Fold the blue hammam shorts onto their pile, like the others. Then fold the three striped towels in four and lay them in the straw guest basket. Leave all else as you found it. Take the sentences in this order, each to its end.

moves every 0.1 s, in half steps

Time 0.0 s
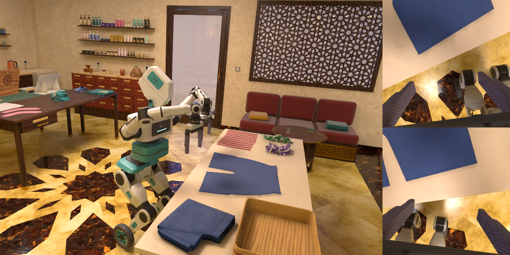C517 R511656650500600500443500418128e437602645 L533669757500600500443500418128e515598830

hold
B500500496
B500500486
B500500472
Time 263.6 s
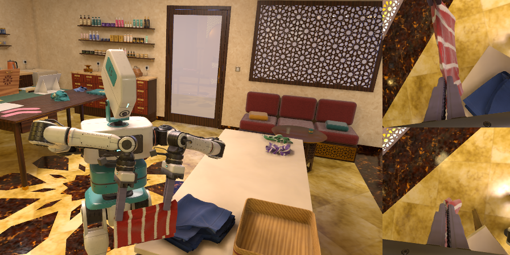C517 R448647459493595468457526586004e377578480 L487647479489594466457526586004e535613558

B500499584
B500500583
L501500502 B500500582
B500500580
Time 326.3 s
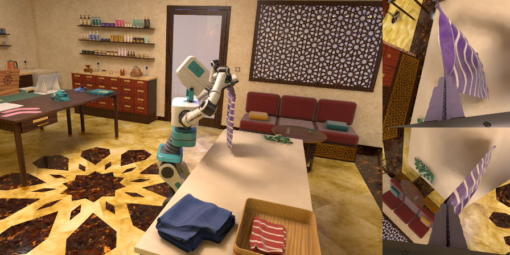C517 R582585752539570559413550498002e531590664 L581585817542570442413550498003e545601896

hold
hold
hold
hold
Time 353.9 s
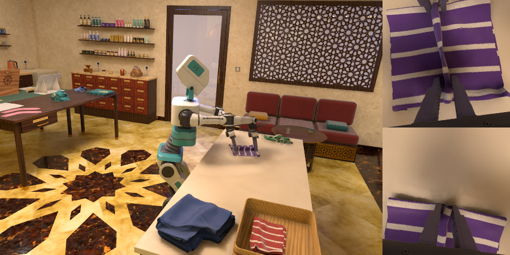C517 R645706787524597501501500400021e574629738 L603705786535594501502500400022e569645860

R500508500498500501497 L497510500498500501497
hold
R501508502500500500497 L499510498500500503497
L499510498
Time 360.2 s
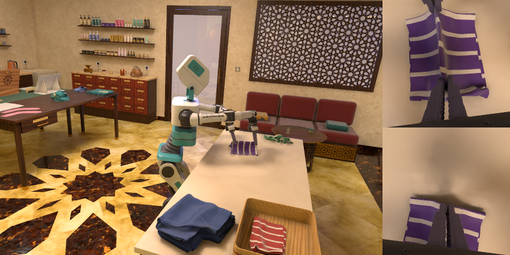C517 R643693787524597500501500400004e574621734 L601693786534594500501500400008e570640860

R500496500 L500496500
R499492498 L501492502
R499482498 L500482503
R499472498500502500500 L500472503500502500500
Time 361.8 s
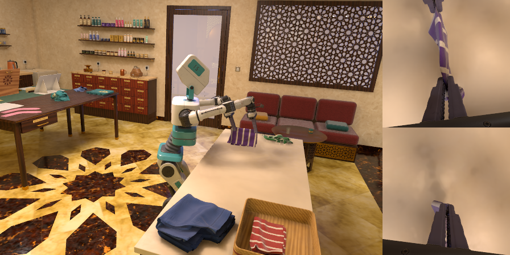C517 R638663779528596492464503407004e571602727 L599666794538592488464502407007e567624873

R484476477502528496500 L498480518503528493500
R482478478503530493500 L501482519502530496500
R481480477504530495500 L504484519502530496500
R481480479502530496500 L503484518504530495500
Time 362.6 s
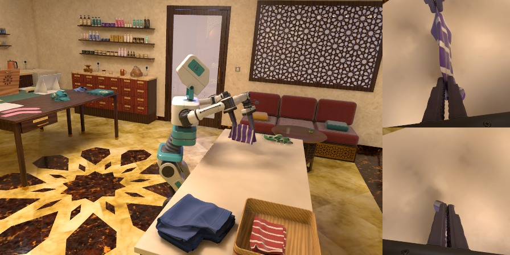C517 R630654770530594484428511431004e568594719 L600658801537589475429510431007e560624886

R478486486503526498500 L506484513505526497500
R478486486503526498500 L508484511504526495500
R476486487505526497500 L508486511504526495500
R475486486504526495500 L509486509507526495500
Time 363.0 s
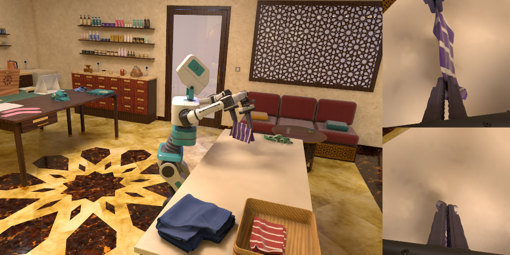C517 R624651768530594481417516447004e566591716 L602655804535589471417515447007e558624889

R476488487505526497500 L510484507507526495500
R476490490505526497500 L510484507505526497500
R474490491505526497500 L511484509505526497500
R474490491505526497500 L510484507507526495500
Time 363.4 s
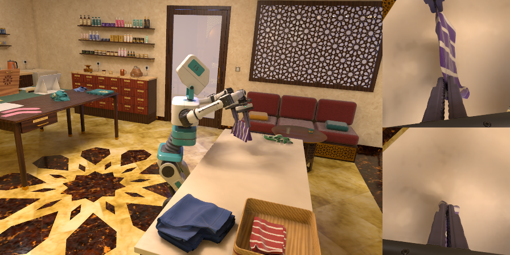C517 R619649765529593478408520465004e565588714 L604651806531589468408520465007e557623890

R474492491505526497500 L511486505507526495500
R474494491506526498500 L512488504507526495500
R475494493506524498500 L510488503507524495500
R478496496505522497500 L510488503505522497500
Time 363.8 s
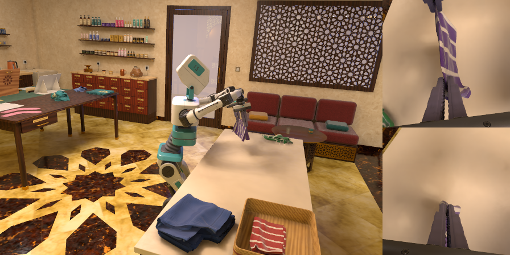C517 R613647764527594477404524484004e563586711 L606649806528590467404524484007e558622889

R480498497505520497500 L508490501505518497500
R483500497504516499500 L507494500503516498500
R486500498503512500500 L507496500504512499500
R490498500502510499500 L506496501504510499500
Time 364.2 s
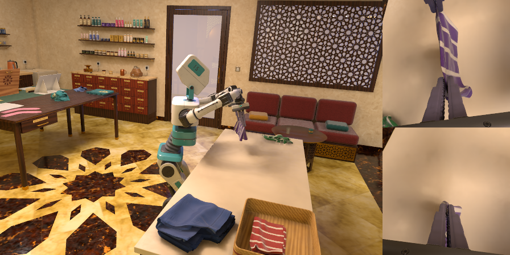C517 R610647763525594477403525495004e562585710 L608647806525591466403525495007e559622887

R494498499502506499500
R497500500502504499500 L500498500502504499500
hold
R500500500
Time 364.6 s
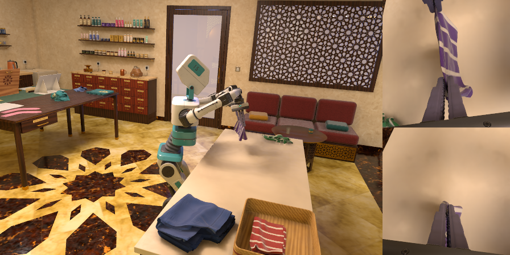C517 R609647763526594477403526498004e562585710 L608647806525591467403526498007e559621887

hold
hold
hold
hold
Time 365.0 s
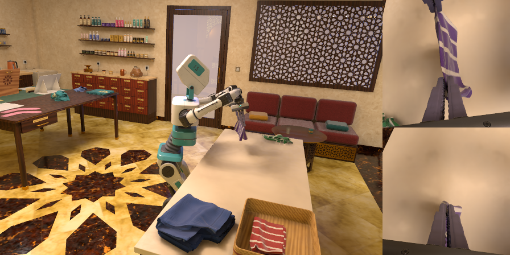C517 R609647763526594477403526498004e562585710 L608647806525591467403526498007e559621887

hold
hold
hold
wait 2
B500500497
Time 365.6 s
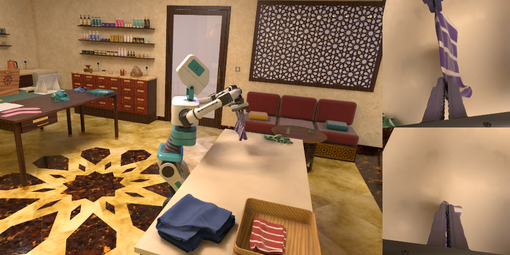C517 R609647763526594477403526498004e562585710 L608647806525591467403526498007e559621887

B500500491
B499500485
L502500499 B499500480
R499500498 B498500474
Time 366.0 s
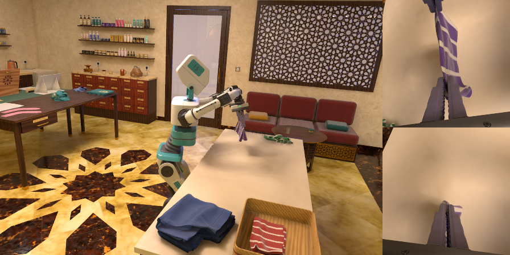C517 R608647758525594476403526502004e559585707 L609647801524591466403526502007e563621884

R499500498 B498500468
B498500463
B498500458
B497500453
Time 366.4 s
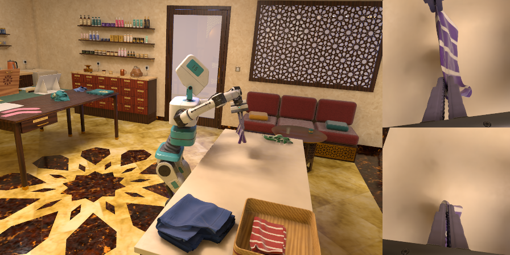C517 R604647745522594474404526513004e549585699 L609647787520591463404526513007e573621874

R499500498 L499498498 B497500449
L499498498 B497500444
B497500440
B497501436
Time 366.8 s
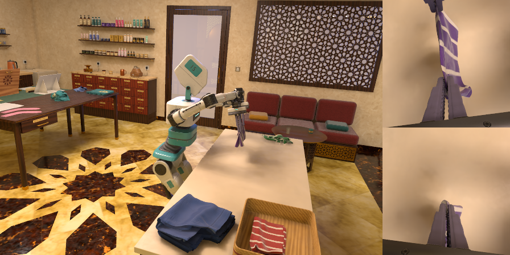C517 R596647728518594471407526526004e532585689 L608647769514591461407526526007e586621858

B496501432
L500500500 B496500428
R499500498500502500500 L499500498 B496500425
B496500423
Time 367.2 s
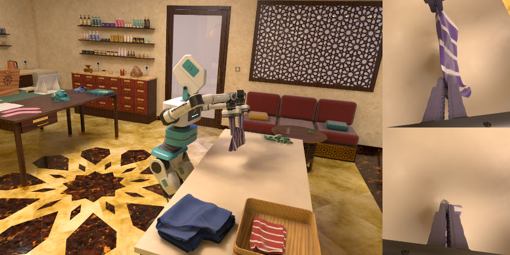C517 R578647703510594467416526548004e510585681 L599647740504591459416526548007e598621834

B495500421
B495500419
B496501417
B496501416
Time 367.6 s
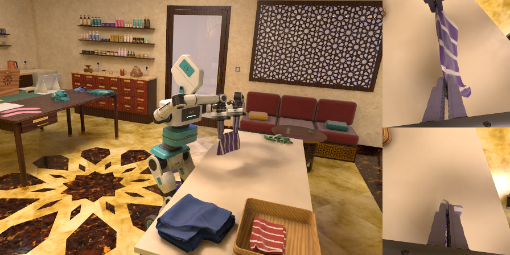C517 R556647685503594466429526565004e482585678 L585647716495591459428526565007e605621805

L500500500498502501500 B495500416
B495500415
B495500415
B495501415
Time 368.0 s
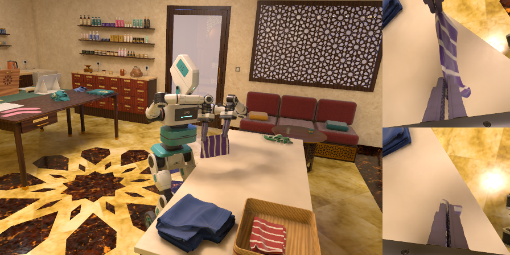C517 R523647668493594467451526583004e453585682 L559647690483591462450526583007e605621773

B496501416
B496500417
B496500419
B495500421
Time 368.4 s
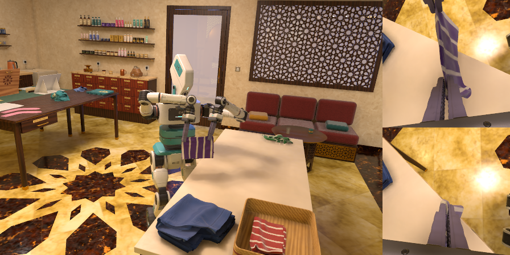C517 R491647662485594470473526593004e427585693 L532647674474591467473526593007e597621743

B495500423
B496500426
B497501429
L502500499 B497501433
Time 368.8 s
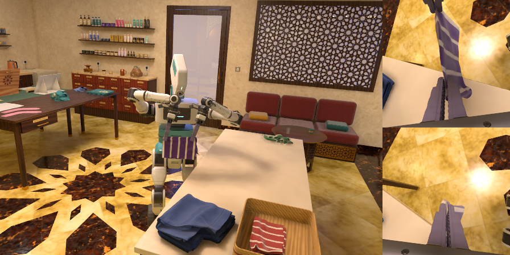C517 R462647664478594474495526596004e406585709 L504647666467591474495526597007e583621719

B496500436
B496500440
B497500445
L503500500 B497500449
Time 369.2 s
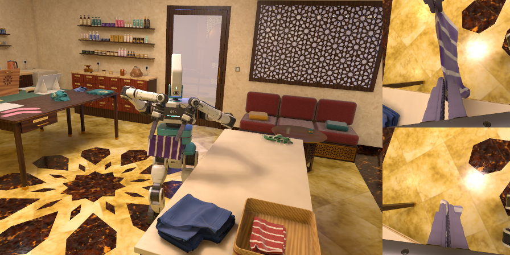C517 R439647670474594478513526596004e393585725 L481647665463591481513526596007e568621702

R502500499 B498500454
B498500459
B498500464
B498500469
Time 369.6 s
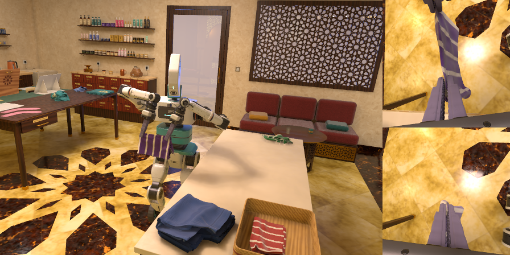C517 R424647677471594482525526593004e385585737 L465647666460591485525526593007e556621692

B499500475
R502500499 L503500500500498500500 B499500480
R502500499 B499500486
B499500492
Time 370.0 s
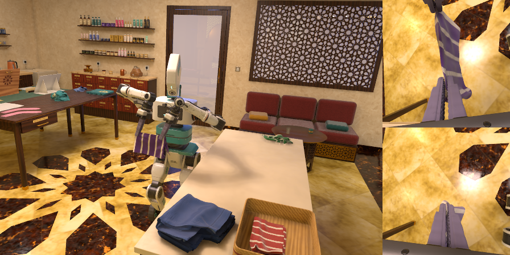C517 R417647681470594484531526592004e382585743 L458647668460591488530526592007e550621687

L502498499 B500500497
B504500500
B509500501
B515500500
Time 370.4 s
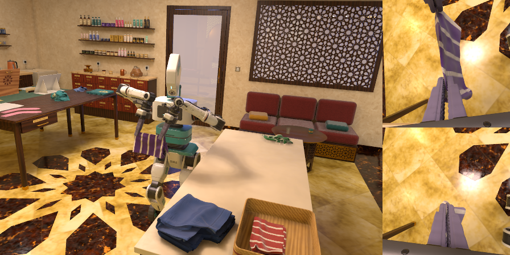C517 R416647680470594484531526591004e381585742 L457647666460591488530526592007e549621686

B521500500
B527500500
B532500500
B537500500
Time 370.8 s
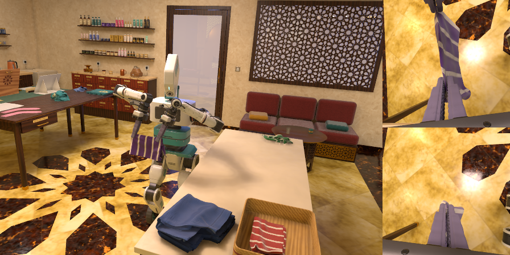C517 R413647671470594484531526591004e378585731 L454647657460591488530526592007e546621675

B542500501
B547500501
B551500500
B555500500
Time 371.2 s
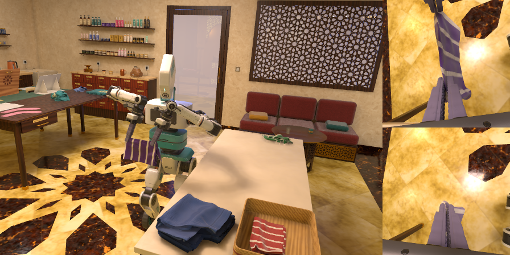C517 R406647650470594484531526591004e372585712 L447647636460591488530526592007e539621656

B559500501
B562500501
B565500500
R500500500 B567500500
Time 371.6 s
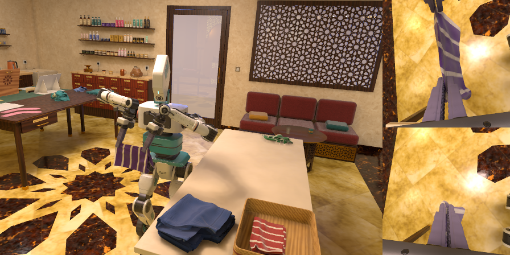C517 R399647628470594484531526592004e363585686 L440647614460591488530526592007e531621630

B569500501
B571500501
B572500501
B573500501
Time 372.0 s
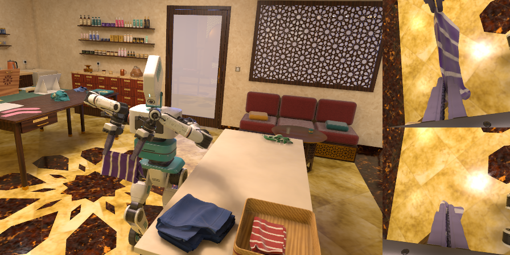C517 R389647594470594484531526592004e354585657 L429647581460591488530526592007e522621601

B574500501
B574500500
R500500500500498500500 B572500500
R500500500 B571500501
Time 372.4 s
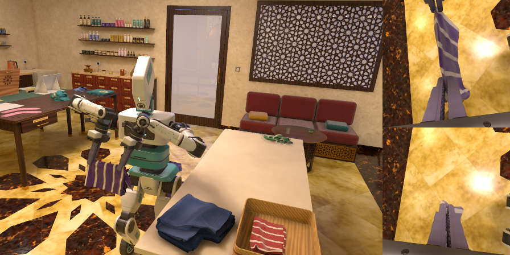C517 R379647564470594483530526592004e344585626 L420647550460591488530526592007e512621571

B570500501
B568500501
B566500500
B563500500
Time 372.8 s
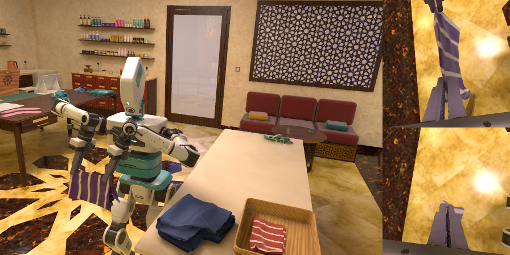C517 R370647535470594483529526592004e335585597 L411647522460591487529526592007e503621542

B559501501
B556501501
B552500500
B548499500
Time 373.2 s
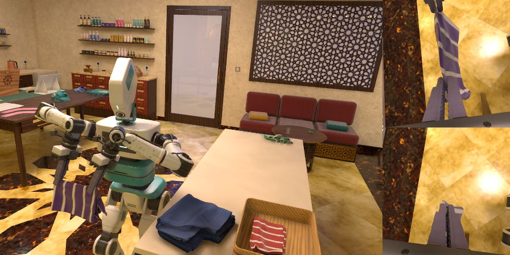C517 R363647511470594483529526592004e327585573 L404647498460591487529526592007e496621519

B543500501
B538500501
B533500500
B528500500
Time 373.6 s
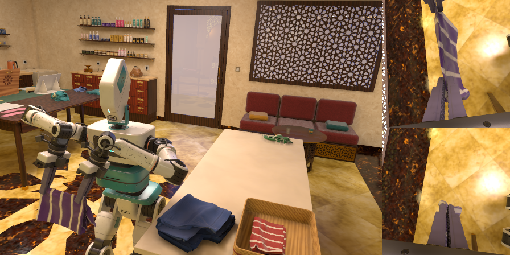C517 R358647495470594483529526592004e322585557 L398647482460591487529526592007e490621502

B522500500
B516500500
B511500500
hold
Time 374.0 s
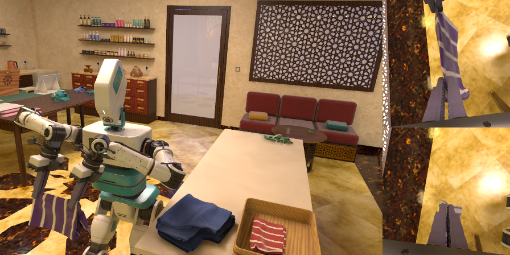C517 R355647488470594483529526592004e320585549 L396647475460591487529526592007e488621495

B501500502
B500500508
B502500515
B503500521
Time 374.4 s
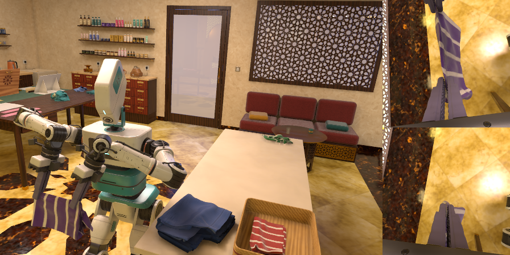C517 R358647486471594482527526593004e321585547 L399647474460591486527526593007e490621496

L502502499 B503500528
B503500534
R503500500 B503500540
R502500499 L502500499 B504500546
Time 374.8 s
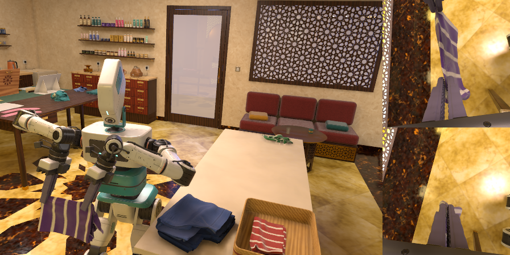C517 R367647480472594480519526595004e326585536 L409647472461591483519526595007e500621503

B505500553
B505501558
L503500500 B505501562
B506500566
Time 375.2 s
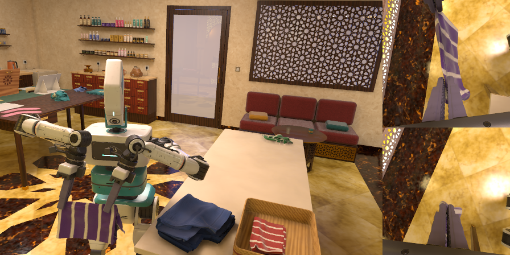C517 R390647471477594475501526597004e338585520 L433647471465591476501526597007e515621518

B506500570
R500500500 B507500574
B507501577
B507501580
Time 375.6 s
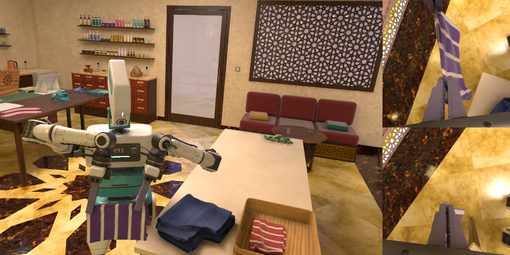C517 R419647467483594471480526594004e357585503 L461647476471591469479526594007e530622540

B507501582
R500500500 B507500583
B507500583
R500500500 B507501584
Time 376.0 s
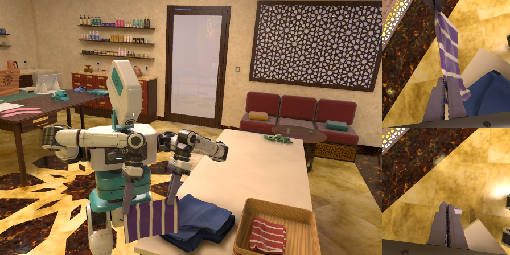C517 R447647468489594468459526588004e383585489 L486647486479591463459526588007e541622568

B507501584
B507500583
B507500581
B507501579
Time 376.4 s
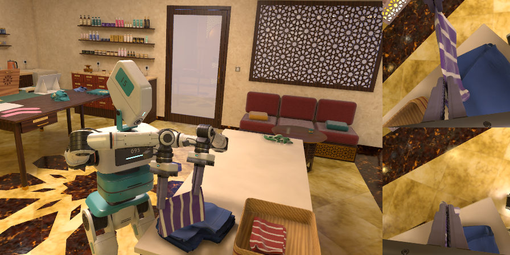C517 R482647480499594466436526573004e411585481 L515647508490591459436526573007e544622598

B507501576
B507500574
B506500570
B505500566
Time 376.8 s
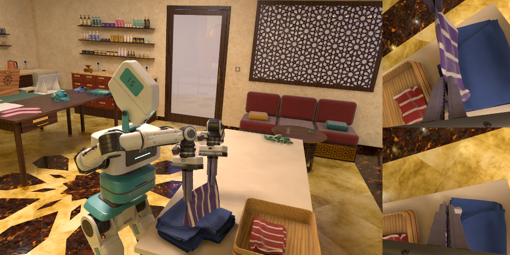C517 R507647496507594466422526556004e437585481 L532647530499591458421526556007e541622625

B505501561
B505501557
B505500552
R499500498 B504500546
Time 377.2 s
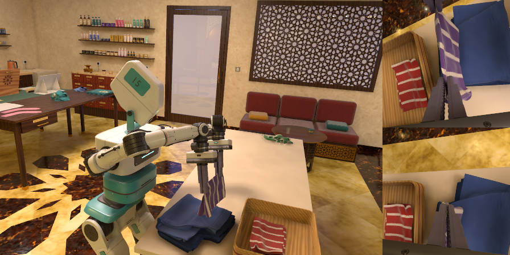C517 R524647512512594468413526542004e457585485 L542647550507591458413526542007e534622645

L499498498 B503500539
B503500533
B503500527
B502500521
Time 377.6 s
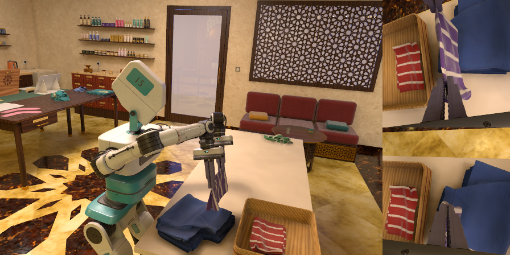C517 R532647522516594470409526532004e469585489 L546647563511591459409526532007e528621655

R499500498 L500500497 B501500514
B500500507
hold
hold
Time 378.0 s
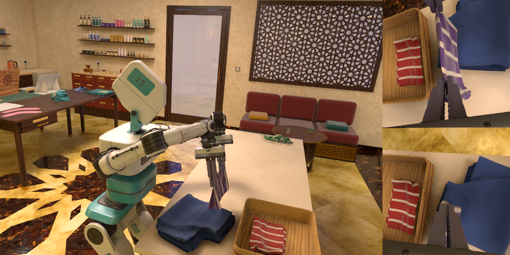C517 R533647525517594470408526530004e471585490 L547647566512591460408526530007e527621658

hold
hold
hold
hold
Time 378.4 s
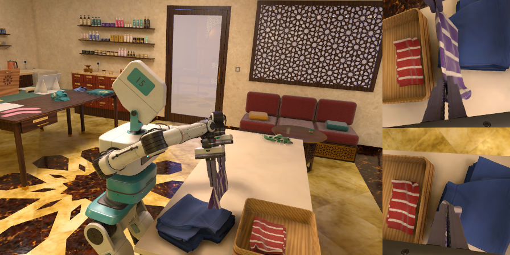C517 R533647525517594470408526530004e471585490 L547647566512591460408526530007e527621658

hold
hold
hold
hold
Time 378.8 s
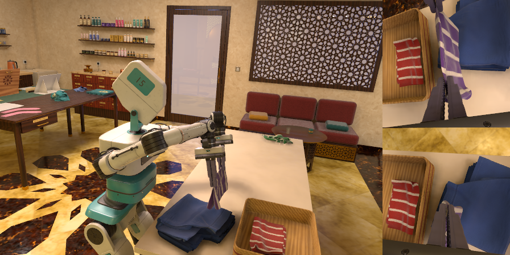C517 R533647525517594470408526530004e471585490 L547647566512591460408526530007e527621658

hold
hold
hold
hold
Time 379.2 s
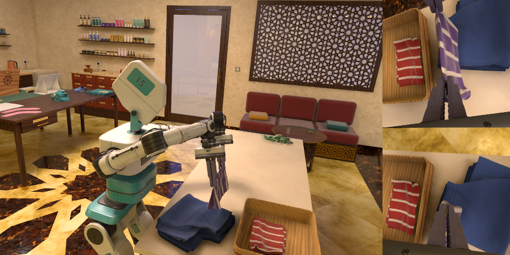C517 R533647525517594470408526530004e471585490 L547647566512591460408526530007e527621658

hold
hold
hold
hold
